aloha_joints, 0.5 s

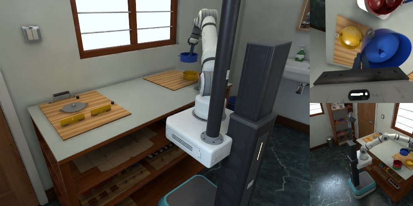R joints 41 44 58 10 74 -72, 603 -427 230, 15 8 -99, -48 88 0, 4. Torso joints 484. Base. Camera -453 713 541, 72 -54 -43, -60 -80 -1
[0.718, 0.773, 1.016, 0.166, 1.294, -1.265, 0.03, 0.484, 0.000, 0.000, 0.000]

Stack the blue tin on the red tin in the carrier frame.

[0.824, 0.665, 1.084, 0.171, 1.413, -1.712, 0.00, 0.484, 0.000, 0.000, 0.000]
